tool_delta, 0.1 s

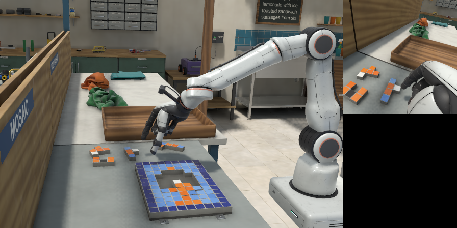R -62 462 1265, -41 90 -12, -31 -1 95, 82, tips 21 -4 176, 21 137 178, 9 61 105, -14 57 94, -30 55 84. Base. Camera 549, 1 27 96, 100 -4 0

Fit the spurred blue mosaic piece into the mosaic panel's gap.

R510549512500501498499t500500501i500500500m500500500r500500500l500500500
